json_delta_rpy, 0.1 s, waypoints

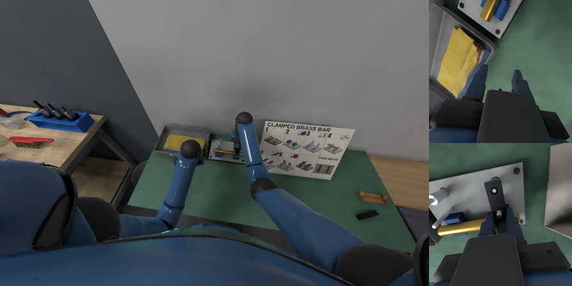R 590 -55 921, 0 0 -100, 0 -100 0, 23. L 457 142 963, 36 0 -93, -87 -36 -33, 46. Base. Head 9 54. Camera 103 11 1621, 57 9 -81, 15 -99 0

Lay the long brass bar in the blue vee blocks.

{"right": {"position": {"x": 0.0, "y": 0.0, "z": -6.0}, "rotation": {"roll": 0.2, "pitch": -0.6, "yaw": 0.0}, "grip": 0.00}, "left": {"position": {"x": -0.3, "y": 0.4, "z": 0.0}, "rotation": {"roll": 0.0, "pitch": 0.0, "yaw": -0.3}}, "base": {"forward": -0.1, "left": -0.8, "turn_left": 0.0}, "head": {"pan": 0.2, "tilt": 0.0}}
